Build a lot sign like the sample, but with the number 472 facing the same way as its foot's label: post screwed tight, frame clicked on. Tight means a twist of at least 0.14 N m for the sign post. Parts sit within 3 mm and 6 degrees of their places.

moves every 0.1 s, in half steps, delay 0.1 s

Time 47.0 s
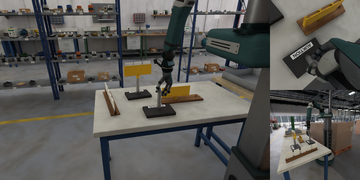C523 R537602480442580485577560521028t515526624i522567625m504571625e565460452

R501500494500514500500
hold
R501500494500500500500
hold
R501500494500504500500
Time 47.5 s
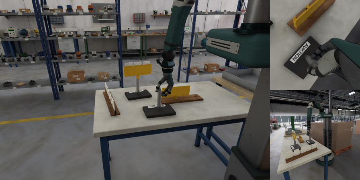C523 R537602480441580488578560515028t514526624i522567625m504571625e565460452

R500500492500530500500
R502500487500552500500
R500500490502538502500
R500500492502514502500t504521494m500489496
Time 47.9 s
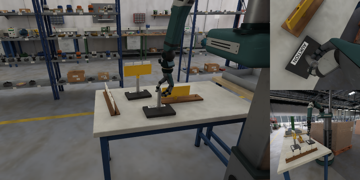C523 R538602480440580503580560495028t512526624i522566625m505572625e564459451

R500500492500502500500
hold
hold
R500500492500516500500t506521494
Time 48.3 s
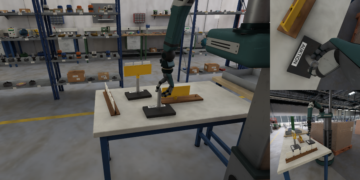C523 R538602480440580505580560493028t512526624i522566625m505571625e564459451

R500500490500530500500
R500500490500522500500
hold
Rt508522494
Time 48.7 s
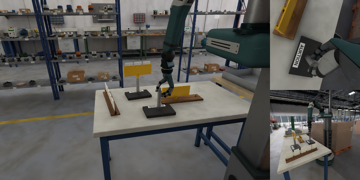C523 R538602480442580514578560481028t512526624i522566625m505571625e563459450

hold
R498500492502500502500
R498500492502508502500
R498500492500518500500
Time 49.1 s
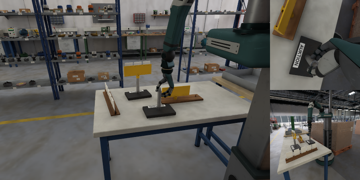C523 R538602480442580516577560480028t514526624i522565625m505571625e563459450

R498500492500524500500
R498500492500524500500
R496500493500514500500t501519494m499488497
Rt498517494
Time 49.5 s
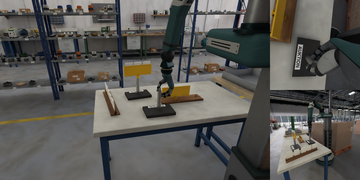C523 R538602480445580524573560467022t520530623i522563625m504571625e563459450

R496498491502500502500t497517495i499488496m500487496
hold
hold
Rt496513496i499492497m500490497
R496496493t499504499i499497499m500497499
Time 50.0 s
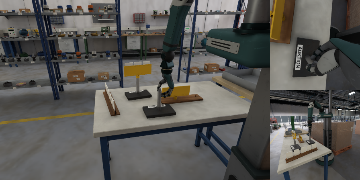C523 R538602480445580524573560467022t520530624i522563624m505571625e563459450

Rt500499500i500501500m500501500
R496490493t500497500i500503500m500503500
R496472493t499496500i500504500m500504500
R497450496t499497500m500502500
R503428505502490502500m500498500
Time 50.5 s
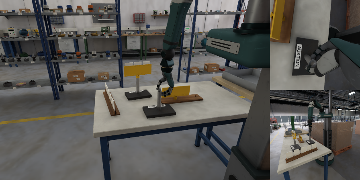C523 R538596479445580525573560468030t520526624i522568625m505574625e563454448

R511418514505480503500
R524434528509462506500t498498500i499503500
R535462542516444507500t497497500m499500500
R541488553524430505500t496497500i499504500
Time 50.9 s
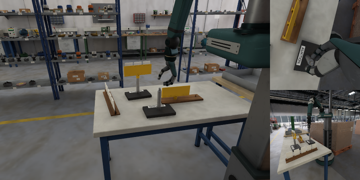C523 R543582485437576514576564493031t519524624i521570625m505571625e571442448

R544504556527424501500i500502501
R546514556530422496500t498498501i500502501
R546520556533422491500
R544526554532424487500t499499500
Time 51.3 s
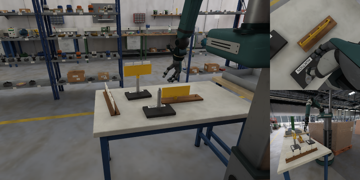C523 R553585497439579490562555556036t516521625i521572626m504572625e581445455

R542528555533424483500
R541530551534426479500
R541532549534428475500
R538534547535428470500
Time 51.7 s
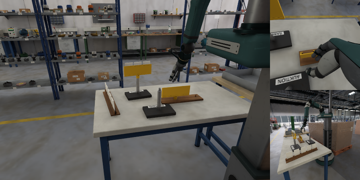C523 R563592508463591483526528593036t516521624i521572626m504572625e587453461

R536536546534430468500
R533536540532434467500
R532534536530440465500
R524528528525454472500
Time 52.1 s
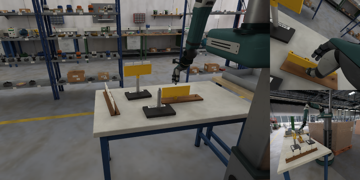C523 R571600517493600494483504598036t516521624i521572626m504572625e591462465

R518522519518468480500
R510510510510482488500
hold
hold
